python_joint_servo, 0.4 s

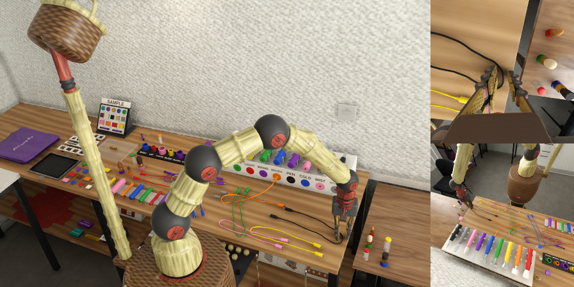R joints 43 36 32 73 0 38 -56, 504 -445 24, 0 0 -100, 21 -98 0, 22. Torso joints 246. Base. Camera -702 -671 1319, 70 44 -57, 46 -88 -11
arm.servo_j([0.755, 0.631, 0.564, 1.273, -0.002, 0.671, -0.969])
arm.gripper.move(0.022)
torso.move(0.246)
base.move(0.000, 0.000, 0.000)

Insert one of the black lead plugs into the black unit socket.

arm.servo_j([0.721, 0.523, 0.553, 1.340, -0.002, 0.720, -0.996])
